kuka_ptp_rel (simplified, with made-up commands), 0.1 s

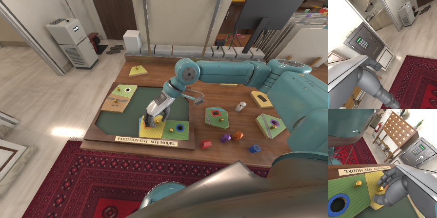R joints 86 49 -78 121 98 -58 -31, 418 -85 42, -3 6 -100, -10 99 6, 28, tips 15 22 124, 24 66 126, 6 66 125. L joints 119 145 -35 119 105 -113 13, 95 539 309, 0 0 -100, -78 -63 0, 96, tips 15 12 123, 21 -106 124, 4 -106 125. Torso joints 154. Base. Head -22 54. Camera 207 -27 434, 54 -22 -81, -37 -93 0

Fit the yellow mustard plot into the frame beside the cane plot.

R: PTP_REL {A1 0.81, A2 0.02, A3 0.67, A4 0.32, A5 0.78, A6 -0.76, A7 0.62}
R: GRIP(28.6)
